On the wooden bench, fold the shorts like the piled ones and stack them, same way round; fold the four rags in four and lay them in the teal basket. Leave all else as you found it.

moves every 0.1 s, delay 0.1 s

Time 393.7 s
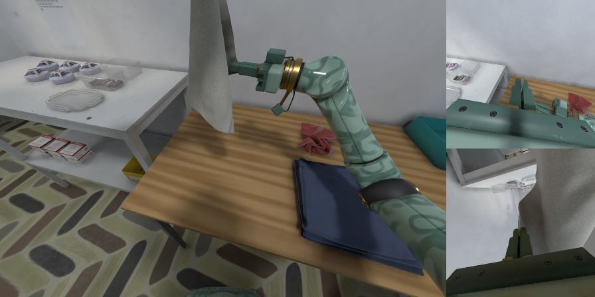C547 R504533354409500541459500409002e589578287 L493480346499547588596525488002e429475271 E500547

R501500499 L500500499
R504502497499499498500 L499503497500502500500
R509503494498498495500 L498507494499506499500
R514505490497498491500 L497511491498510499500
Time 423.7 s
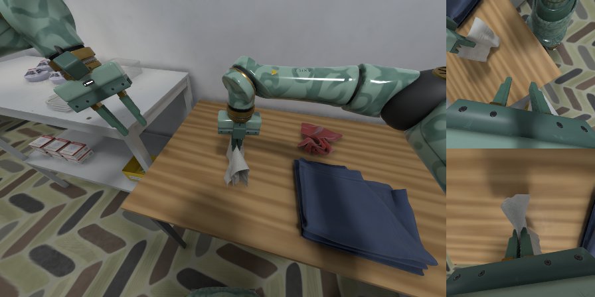C547 R508586331499600500600501494003e576528302 L446557319533594491414527457037e378523274 E500547

R500482500
R500482500
R500482499
R500482499
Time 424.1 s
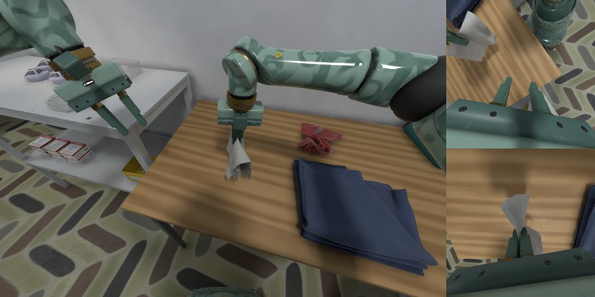C547 R508579332499600500600501495003e575524301 L446557319533594491414527457037e378523274 E500547

R500482500
R500482500
R500482500
R500482500
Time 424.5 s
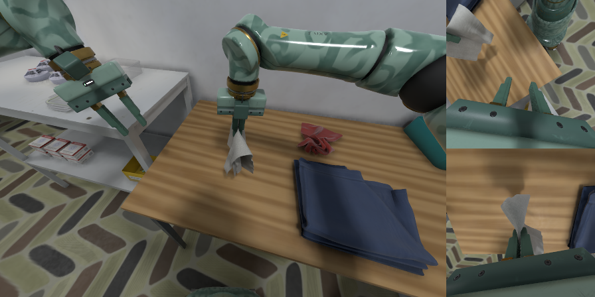C547 R508571331498600500600502495003e575520300 L446557319533594491414527457037e378523274 E500547

R501483499
R501486499
R500490499
R500494500
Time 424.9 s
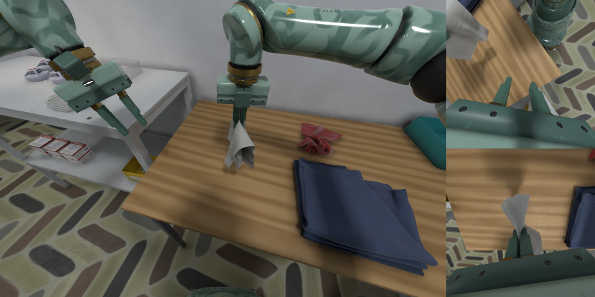C547 R508564331498600500600502495003e574516299 L446557319533594491414527457037e378523274 E500547

hold
hold
hold
hold
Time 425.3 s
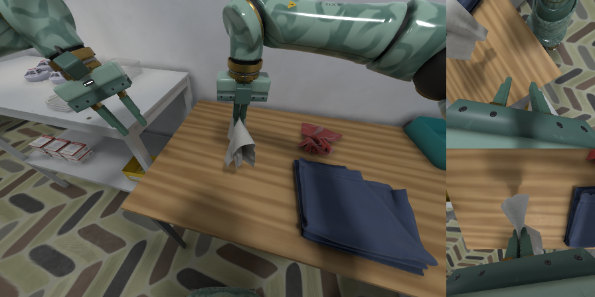C547 R508563332498600500600502495003e574515299 L446557319533594491414527457037e378523274 E500547

hold
hold
hold
hold
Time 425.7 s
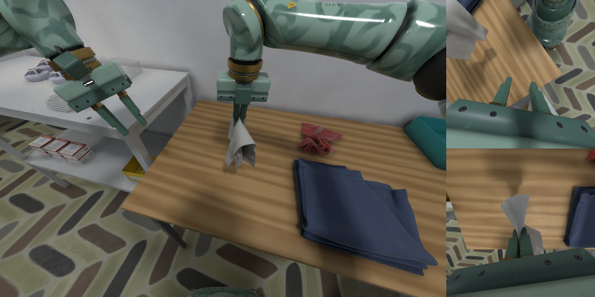C547 R508563332498600500600502495003e574515299 L446557319533594491414527457037e378523274 E500547

hold
R507498500500501499500
R516495502500501498500
R526493503500500496500
R533492503500500495500
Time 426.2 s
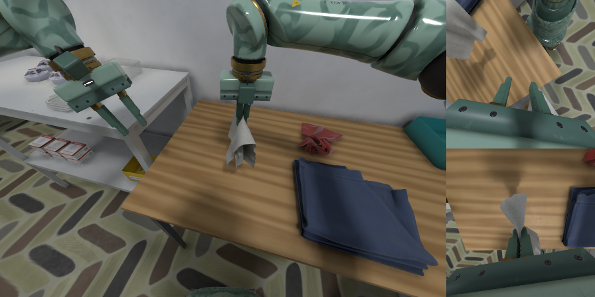C547 R512562332500600500600500494003e576514298 L446557319533594491414527457037e378523274 E500547

R536491504500501495500
R536491504500501495500
R535492504500500495500
R535492504500500495500
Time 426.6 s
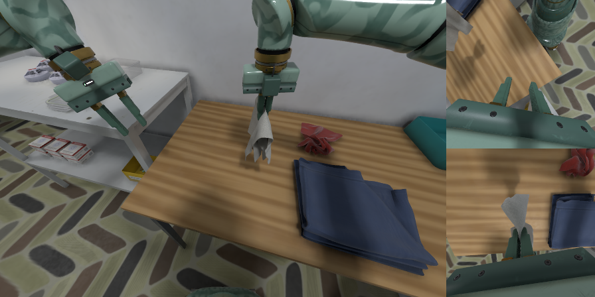C547 R528559334507600500599493493003e586509293 L446557319533594491414527457037e378523274 E500547

R535493503501501495500
R536493503501501495500
R536493503500501495500
R536493503500501495500
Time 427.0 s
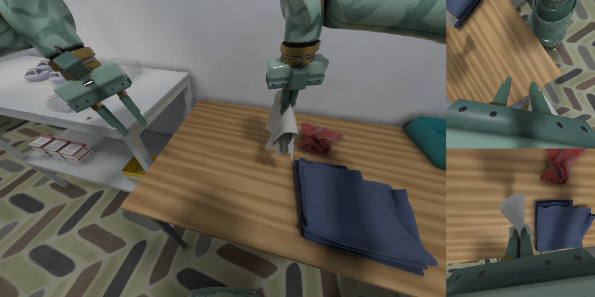C547 R542556336513599501599487492003e591507290 L446557319533594491414527457037e378523274 E500547

R536494503500500495500
R536495502500500495500
R536496502500501495500
R536496502500501495500
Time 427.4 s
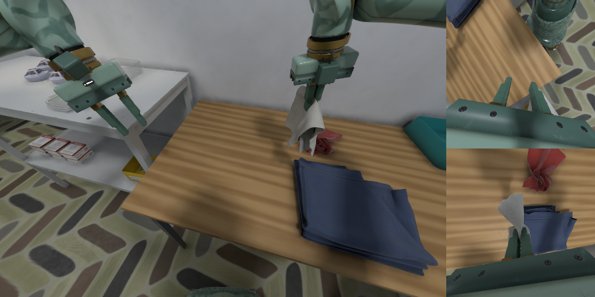C547 R558554337520598501598480492003e597504285 L446557319533594491414527457037e378523274 E500547

R537496502500500495500
R536496502501500494500
R536496502501501494500
R536496503500501495500
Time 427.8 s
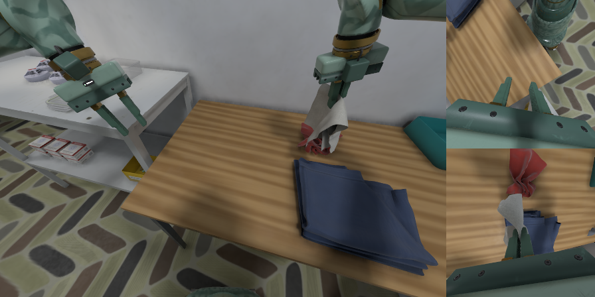C547 R573552339527596501596473491003e603503280 L446557319533594491414527457037e378523274 E500547

R536497503500500495500
R537497502500500494500
R536497501500501494500
R537497502501501494500
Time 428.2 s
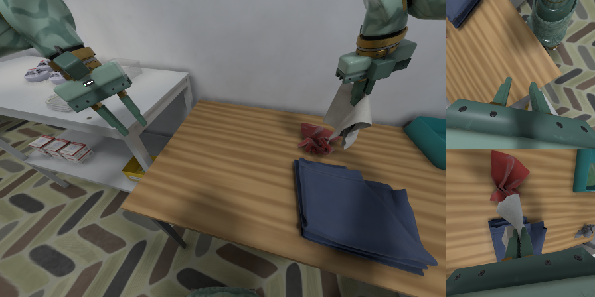C547 R589551340534594501594466490003e607502276 L446557319533594491414527457037e378523274 E500547

R536497502501500495500
R537497501500500495500
R536497500500501494500e509506494
R536498500501501494500e510508495
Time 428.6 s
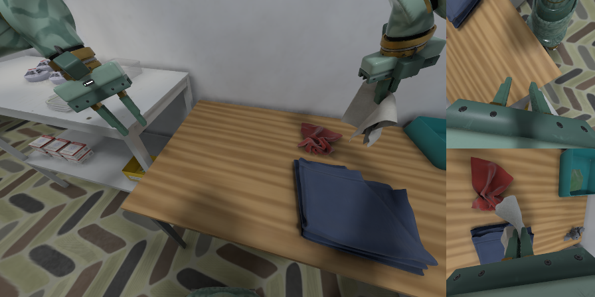C547 R606550341541591501591460489003e610503273 L446557319533594491414527457037e378523274 E500547

R536499499500500495500e509506495
R536498498500500495500
R536497497501501494500
R535498497501501494500
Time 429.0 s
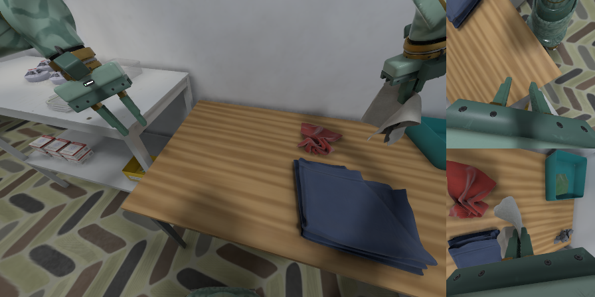C547 R623550341548588501587452488003e615506269 L446557320533594491414527457037e378523274 E500547

R535498496500500495500
R535499495500500495500
R535498495500501496500
R536498495500501496500
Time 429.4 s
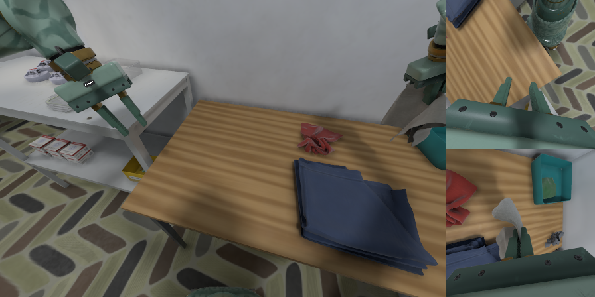C547 R637550340554584501584447487003e618507267 L446557319533594491414527457037e378523274 E500547

R535498495501500495500e510512494
R535498495501500495500
R536499494500500496500
R536498494500500496500 L500499499
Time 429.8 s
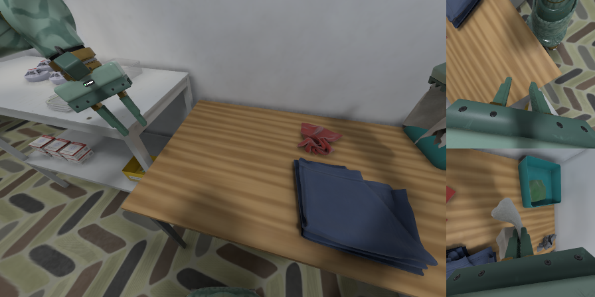C547 R655549337559581501580442486003e622512264 L446557319533594491414527457037e378523274 E500547

R536498494500500496500
R535499494501501495500
R536499493501501495500
R535498493500500496500
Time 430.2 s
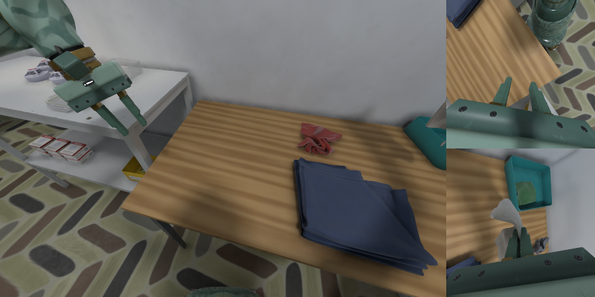C547 R671549335564577501576437485003e623515263 L446557319533594491414527457037e378523274 E500547

R535498493500500496500
R536499492501500495500
R536499492501500495500
R535498492500501496500
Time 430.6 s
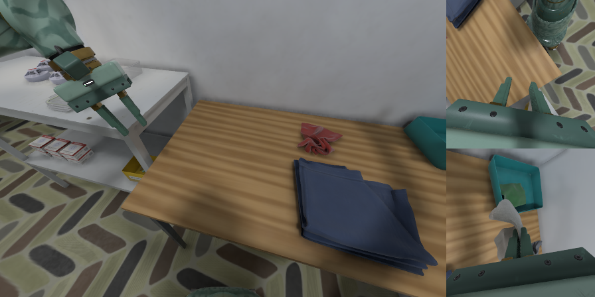C547 R684549332567574501573433485003e624517263 L446557319533594491414527457037e378523274 E500547

R527498493500500496500
R519498495
R510499497
R503499499
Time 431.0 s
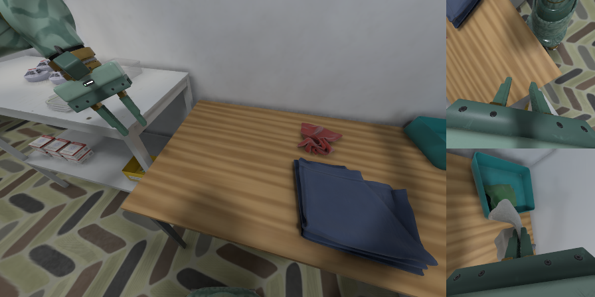C547 R697549329571571500570430485003e624519265 L446557319533594491414527457037e378523274 E500547

R500499500500501499500
hold
hold
hold
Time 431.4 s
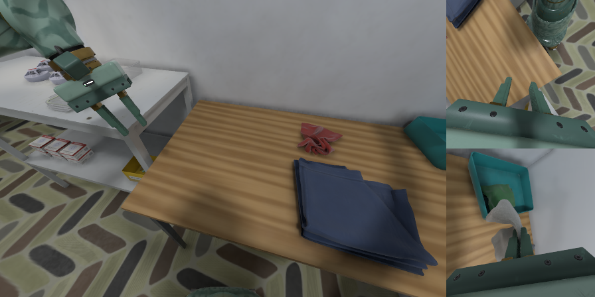C547 R698548329571570500569430484003e623519266 L446557319533594491414527457037e378523274 E500547

B501495502
B502484504
B503471508
R504503499 B504461510
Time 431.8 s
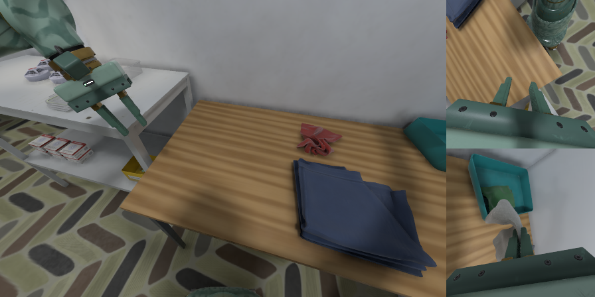C547 R698548329572570500569429484003e624519266 L446557319534594491414527457037e379523274 E500547

B506452513
B506447514
B506445515
B506448514
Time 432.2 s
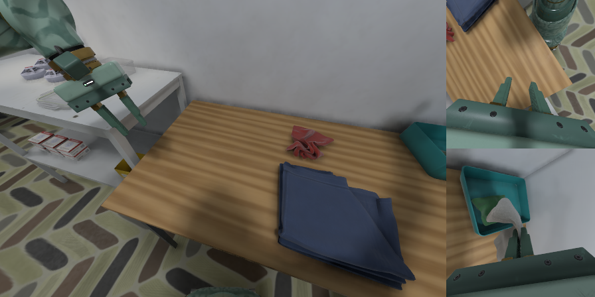C547 R698548329571570500569430484003e624519266 L446557319533594491414527457037e378523274 E500547

B506452513
B505460511
B504472508
B502484504
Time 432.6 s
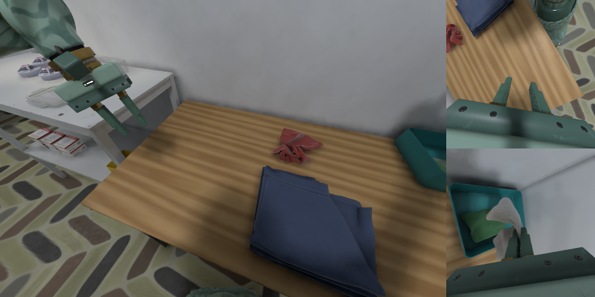C547 R697549329571570500570430484003e622519266 L446557319533594491414526457037e377523274 E500547

hold
hold
hold
hold
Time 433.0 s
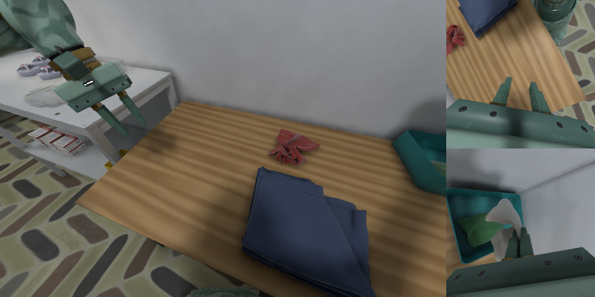C547 R697548329571570500569430484003e623519266 L446557319533594491414527457037e378523274 E500547

hold
hold
hold
E497500
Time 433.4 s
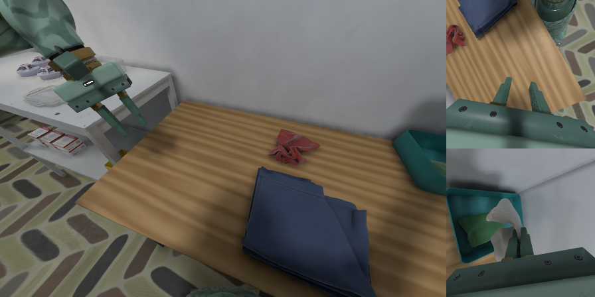C547 R698549329571570500569430484003e623519266 L446557319533594491414527457037e378523274 E500547

E479498
E449495
E414492
E386489
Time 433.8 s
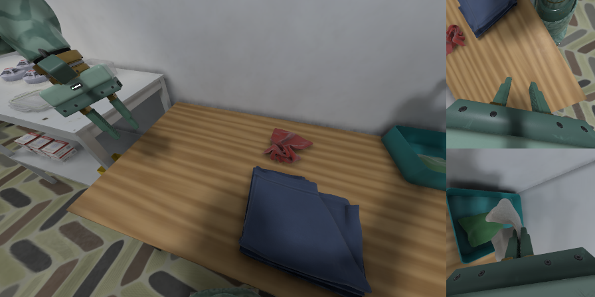C547 R689549344571570506570430490003e620520275 L439557315534594494417527450037e375523265 E495547

E371488
E370488
E384489
E411491
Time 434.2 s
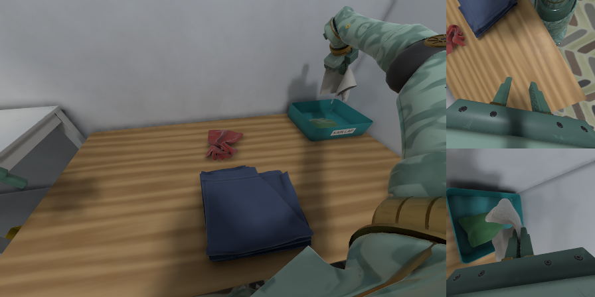C544 R608550423559570540566430526003e582521329 L405558274532594511452527416037e374524199 E466544

E447495
hold
hold
hold
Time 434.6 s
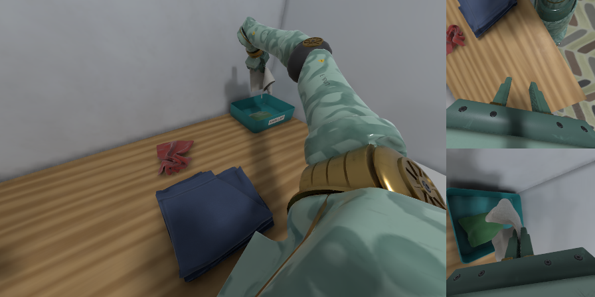C542 R544550447544570556555430545003e547521349 L396559243527594521480527406037e389525162 E448542

hold
hold
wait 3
R506499504502500499500
R513500508504500498500
